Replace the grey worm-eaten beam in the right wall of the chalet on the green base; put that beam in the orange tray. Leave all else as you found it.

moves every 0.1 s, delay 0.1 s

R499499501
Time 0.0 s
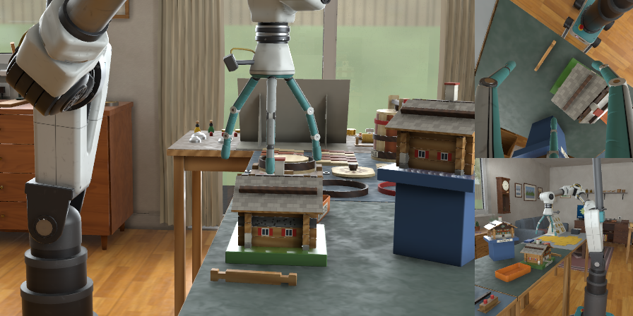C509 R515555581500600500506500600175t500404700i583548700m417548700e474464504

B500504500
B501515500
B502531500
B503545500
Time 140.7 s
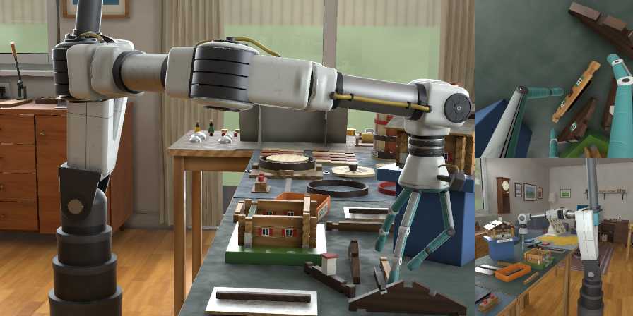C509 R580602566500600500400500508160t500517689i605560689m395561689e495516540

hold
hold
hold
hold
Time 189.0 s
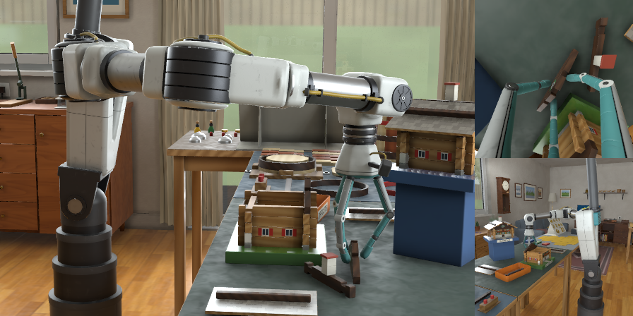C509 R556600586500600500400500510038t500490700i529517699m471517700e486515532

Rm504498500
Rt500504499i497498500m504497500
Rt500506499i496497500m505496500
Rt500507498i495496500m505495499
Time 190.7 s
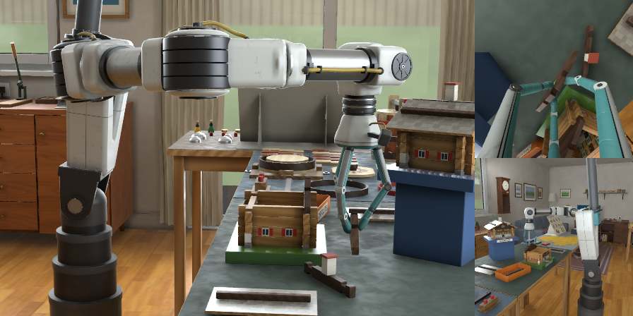C509 R555584587500600500401500510026t500493699i522514699m478514699e485511532

R483437513e496474501
R478445517
R473453520
R468464524
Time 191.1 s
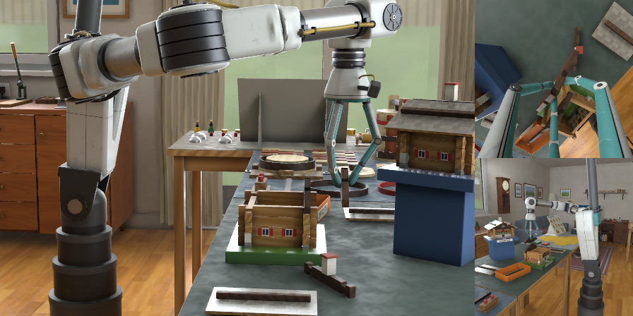C509 R548563592501600500400501509026t500493699i522514699m478514699e483501532

R463474528500499501500
R457487532
R452497536
R447505540
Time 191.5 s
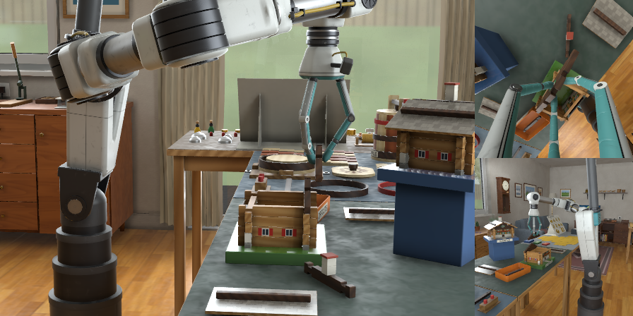C509 R535557601500600500400500508026t500493699i522514699m478514699e482499532

R444509542
R444515542500499501500e505499504
R447520540
R456524533
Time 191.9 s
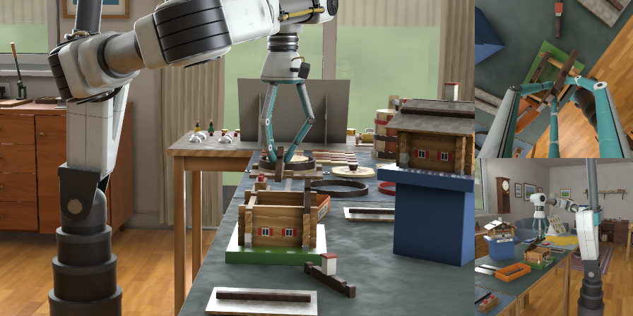C509 R518561614500600499400500508026t500493699i522514699m478514699e484498533

R466526526
R478524516
R488519509
R494512504
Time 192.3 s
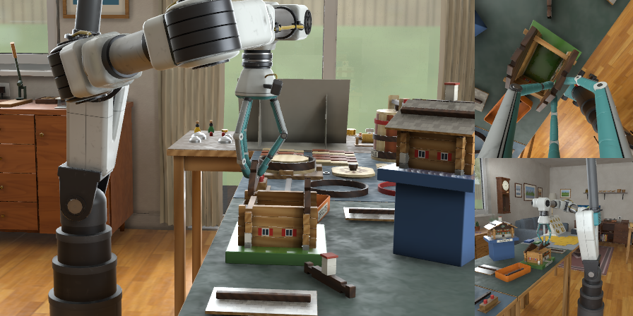C509 R509569620500600499400500508026t500493699i522514699m478514699e487499535

hold
hold
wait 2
R500500501
R500502501499500499500
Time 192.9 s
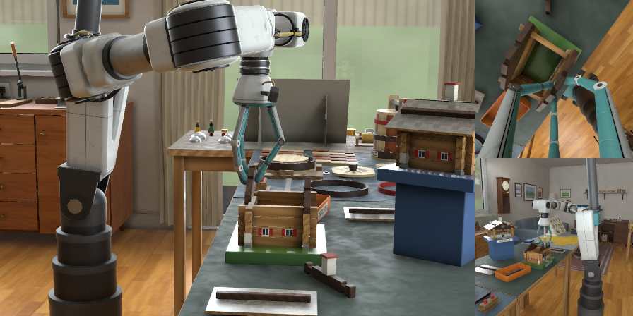C509 R509571620499600500400500508026t500493699i522514699m478514699e487501535

R500504501
R499506502
R499506502499500499500
R499507501
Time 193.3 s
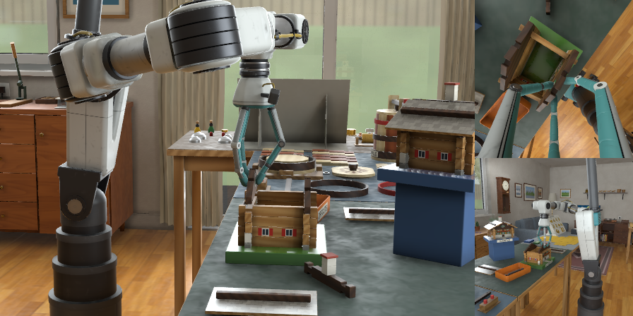C509 R509573620500600499400500508026t500493699i522514699m478514699e488501535

R499507501
R499507501
R499506501
hold
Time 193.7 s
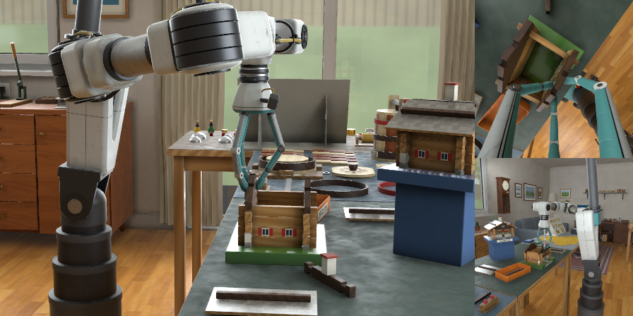C509 R509575620501600498400501508026t500493699i522514699m478514699e488502536

hold
hold
Rt500497500i502501500m498501500
Rt500489499i517510500m483510500
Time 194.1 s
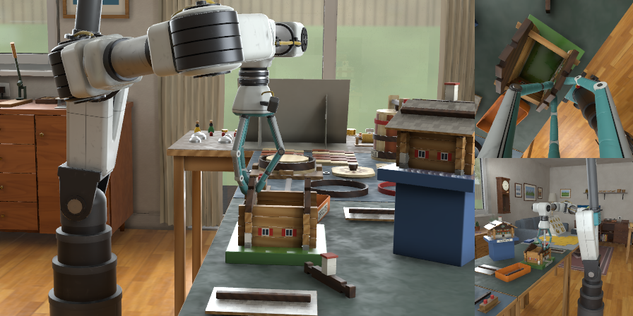C509 R509576620501600498400501508027t500493699i522514699m478514699e488503536

Rt500492497i518510500m482510500
Rt500488499i518510500m482510500
Rt500493501i506503500m494503500
Rt500497502i500499500m501499500
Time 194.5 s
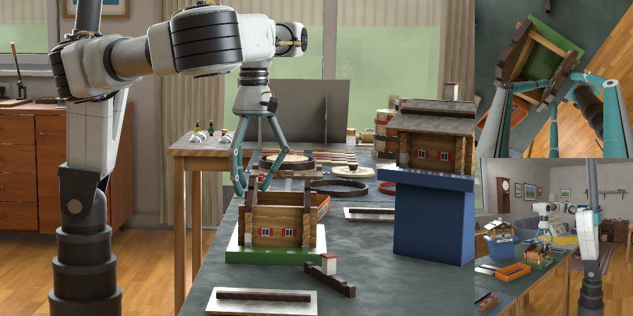C509 R509576620501600498400501508067t500479698i542526700m457525699e488503535

Ri497497500
Rm503498500
hold
Ri499499500
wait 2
R499492502
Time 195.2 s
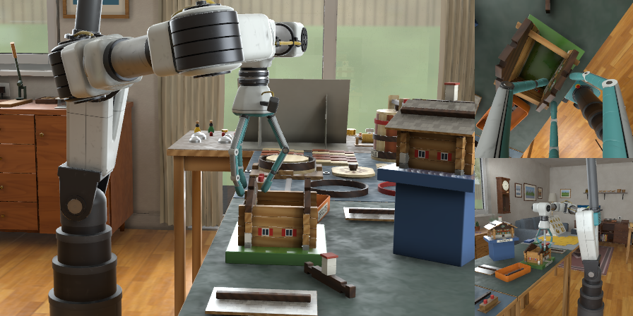C509 R509576620501600498400501508061t500480699i539523700m461523699e488503536

R499483501
R500473500e493487497
R501467497500499500500
R506470488500497500500
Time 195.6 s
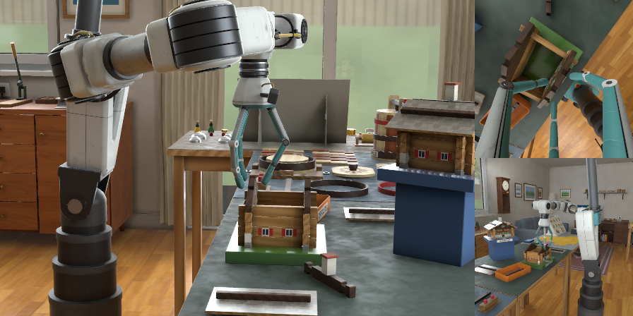C509 R509571620501600498400501508061t500480699i539522700m461523699e488501536

R513477476500495500500
R521491462500492500500
R527503451500489500500
R530513446500486500500
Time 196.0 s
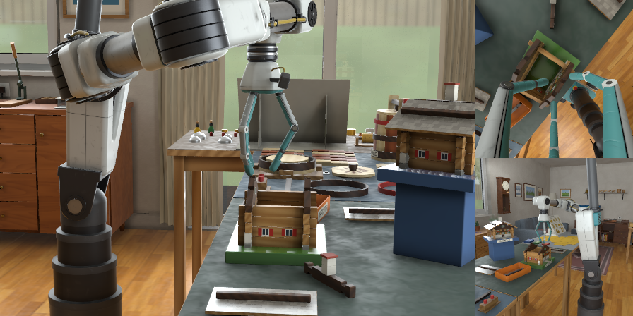C509 R514565612501600499400501501061t500480699i539522700m461523699e482499532

R531519443500485500500
R531523443500483500500
R530524443500483500500e472516484
R530525443499483500500e476513487
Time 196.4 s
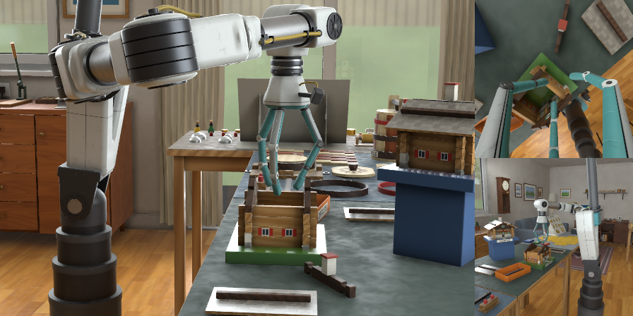C509 R524571594500600500401500484061t500480699i539522700m461523699e472506524

R530525444499483500500e479511489
R529526446499485500500
R528526449500486500500
R523527457500489500500
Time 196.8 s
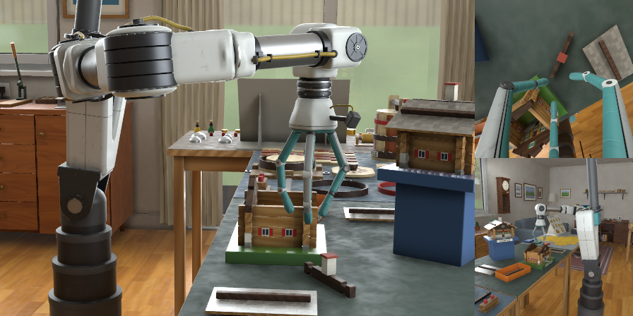C509 R536581574499600500406499465061t500480699i539522700m461523699e465511520

R518526467500492499500
R511522479
R506516489
R502509496499499499500
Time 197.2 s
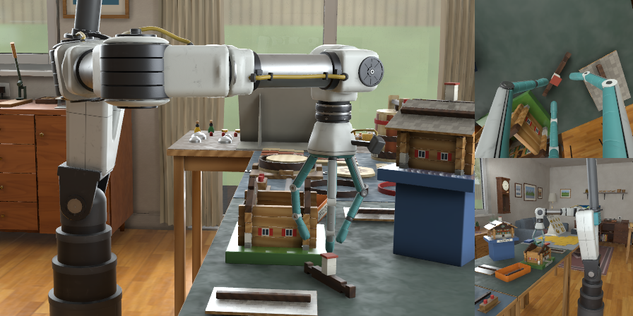C509 R541588565499600501409500459061t500480699i539522700m461523699e464513520

R500504500
hold
hold
hold
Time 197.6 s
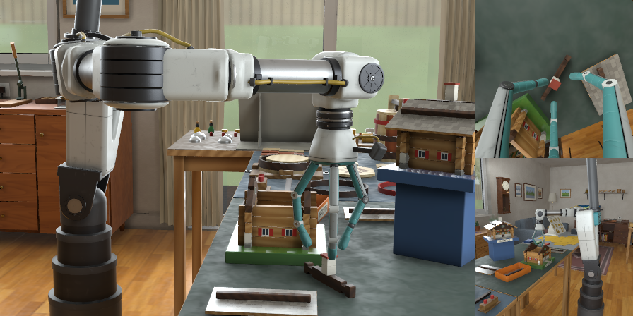C509 R541590564500600500409500458061t500480699i539522700m461523699e464514519

R499508501
R500517501
R500526501
R500529501
R499527501
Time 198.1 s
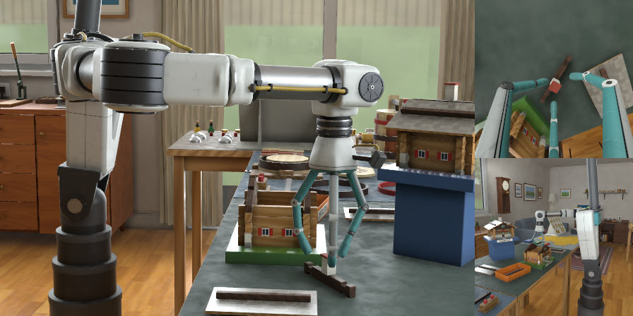C509 R541595564500600500409500458061t500480699i539522700m461523699e464515520

R498523501
R499515501
R499509501
R500504501
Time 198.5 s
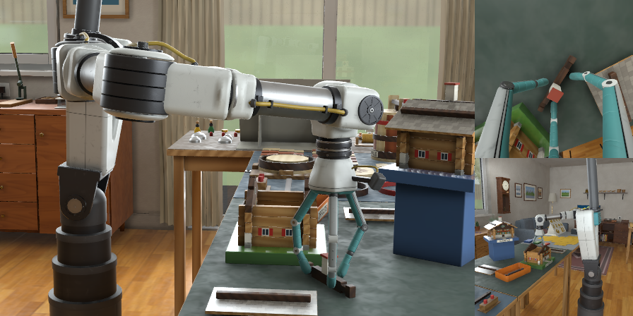C509 R541603564500600500409500458061t500480699i539522700m461523699e465518520

hold
hold
hold
hold
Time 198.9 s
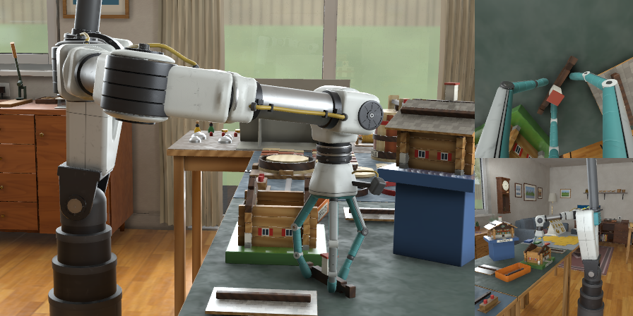C509 R541604564500600500409500458061t500480699i539522700m461523699e465518520

Rt500513500i484491500m516491500
hold
Rt500511500
hold
Rt500503500i498498499m502497500
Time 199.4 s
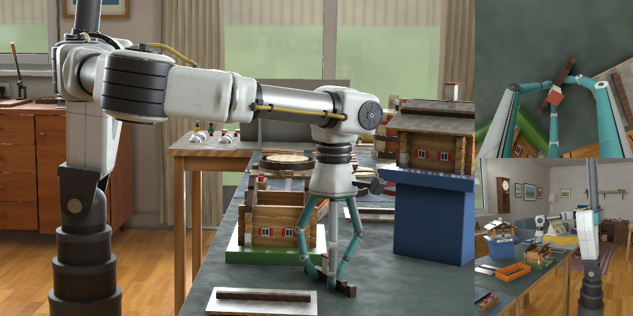C509 R541604564500600500409500458031t500492699i524515700m476515699e465518520

Rt500505499i497497499m503496500
Rt500506499i497496499m504495500
Rt500507499i497495500m504494500
Rt500508498m504494499
Rt500508496i497494499m503493498
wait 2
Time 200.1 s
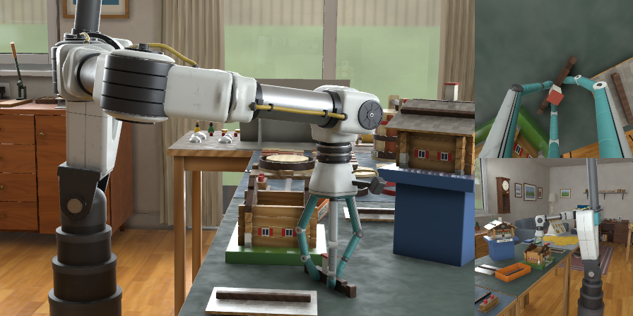C509 R541604564500600500409500458027t500493700i523514700m477514700e465518520

hold
hold
R499492501499499500500
R498483502499498500500
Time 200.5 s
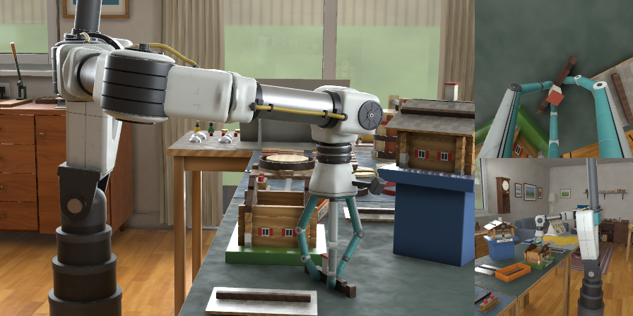C509 R541604564500600500409500458027t500493700i523513700m477513700e465518520

R498467503500494500500e498489499
R496453505500490500500e497484499
R491443510500485500500
R486440516500481501500
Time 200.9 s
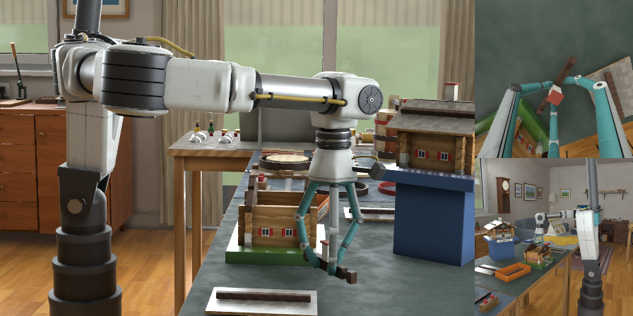C509 R541596565500600500412500453027t500493700i523513700m477513700e464516520

R479446524500478501500
R473455531500476501500
R466465540500473501500
R462471548500471500500
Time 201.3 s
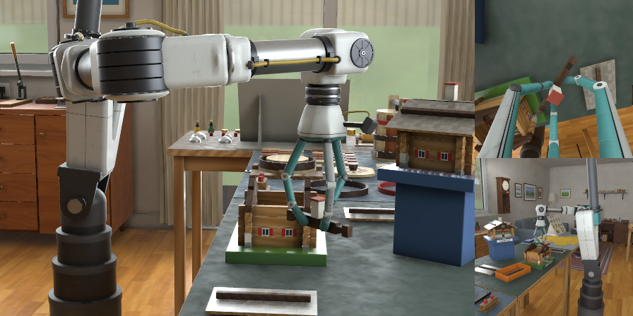C509 R534578572500600500427500432027t500493700i523513700m477513700e463510519

R464476555500469500500
R469477561500468501500e520489509
R478478565500469501500e533486517
R487478568501471501500e541482524
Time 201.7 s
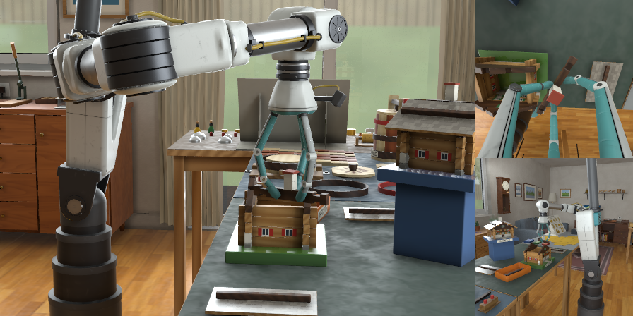C509 R524571587500600499450500413027t500493700i523513700m477513700e467508521

R494479567501474501500
R499481564501477501500
R501489556501482501500
R502497546500487500500
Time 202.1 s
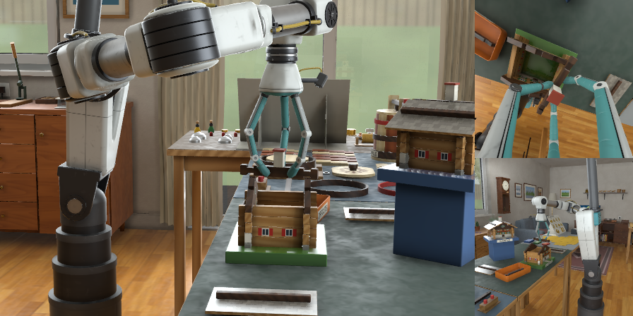C509 R521564608500600500479500402027t500493700i523513700m477513700e481502530

R501505530
R500509517500496500500
R499508507501498500500
hold
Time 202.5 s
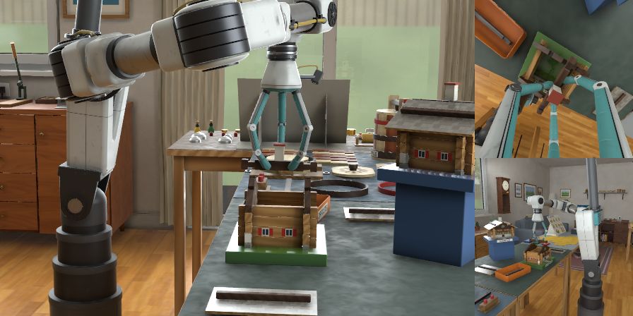C509 R522565620499600499490499400027t500493700i523513700m477513700e491501538

hold
hold
hold
R500501502499499499500
R501503502498498498500
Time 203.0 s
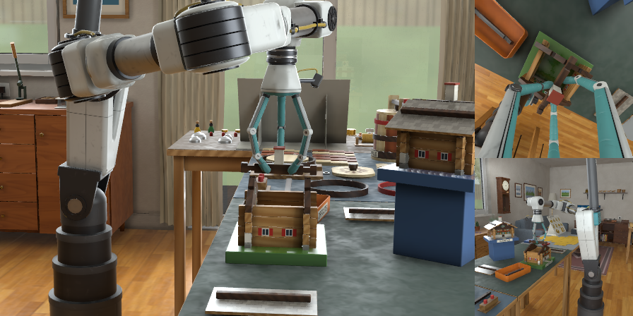C509 R522566620499600500491500400027t500493700i523513700m477513700e491502538

R501506502497497498500
R500506502
R499507501
R499507501
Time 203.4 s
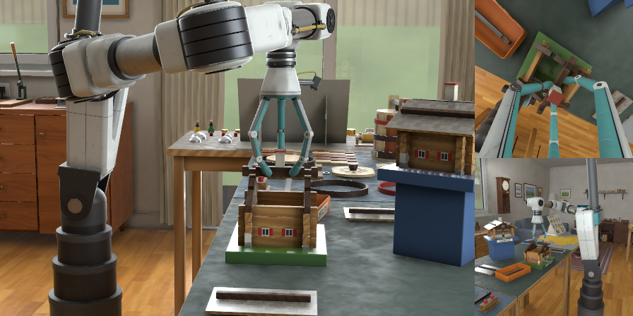C509 R522568620501600498494498400027t500493700i523513700m477513700e492502539

R499507501
R499507501
R499506501
hold
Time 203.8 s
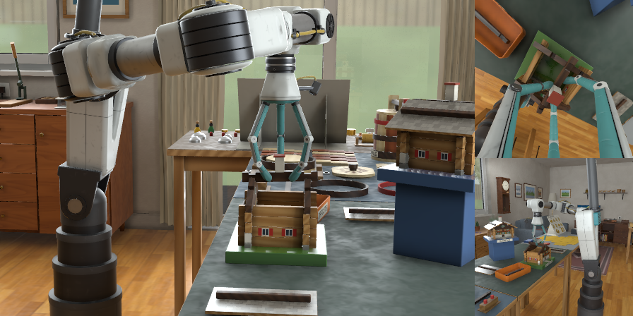C509 R522570620501600498494498400027t500493699i522514700m477513700e492503539

R499502501
hold
hold
hold
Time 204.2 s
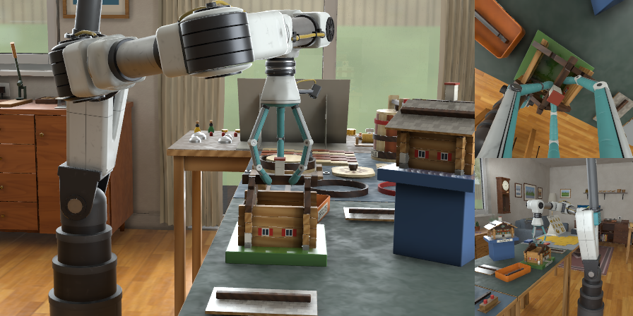C509 R522572620501600498494498400027t500493699i522514700m477513700e492503539

hold
Rt500487500i512507500m488507500
Rt500489498i518510500m482510500
Rt500490498i519511500m481511500
Rt500494500i512507499m488507499
Rt500497502i502501500m498502500
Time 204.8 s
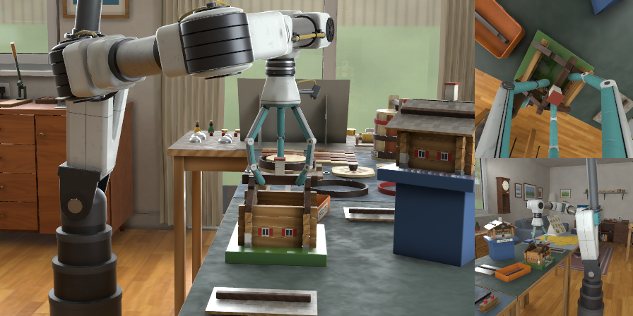C509 R522572620501600498494498400059t500482698i539523700m461522700e492503539

Rt500500502i498498500m503499500
Ri495496501m506496501
Rm504498500
Ri499499500m501499500
